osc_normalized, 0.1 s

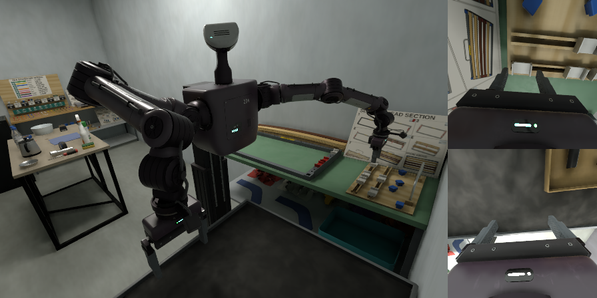R 387 -475 1042, 0 0 -100, 0 -100 0, 110. L 490 629 864, -1 0 -100, 2 -100 0, 60. Base. Camera 732 -625 1441, -69 60 -40, 68 72 -9

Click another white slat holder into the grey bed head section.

[0.000, 0.000, 0.000, 0.000, 0.000, 0.000, -1.00, 0.003, 0.000, -0.008, 0.000, 0.000, 0.000, -0.09, 0.000, 0.000, 0.000]
